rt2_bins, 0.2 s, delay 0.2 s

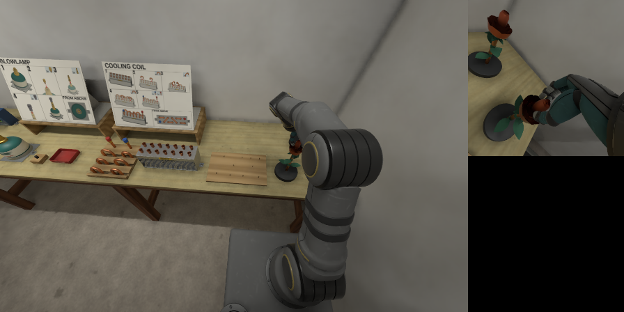R 493 -55 217, 0 0 -100, 5 -100 0, 25, tips 12 21 104, 20 58 106, 6 59 105. Camera 14 165 731, 61 5 -79, 8 -100 0

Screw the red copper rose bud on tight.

0 127 128 127 129 129 203 175 128 128 128 128 128 128 128 128 128
